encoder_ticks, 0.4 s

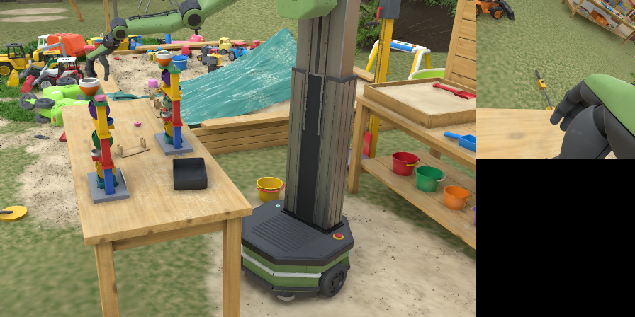R joints 47 33 34 -56 39, 607 -574 224, -1 0 -100, 53 -85 -1, 46, tips 15 17 124, 21 77 125, 4 77 125, -13 78 122. Torso joints 820. Base. Camera 1552 1247 776, -62 -66 -42, -73 68 1
2577,2426,2433,1416,2487,46,15,17,124,21,77,125,4,77,125,-13,78,122,820,0,0,2048

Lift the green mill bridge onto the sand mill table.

2581,2425,2420,1427,2486,46,15,16,124,21,77,125,4,77,125,-12,77,122,865,0,0,2048
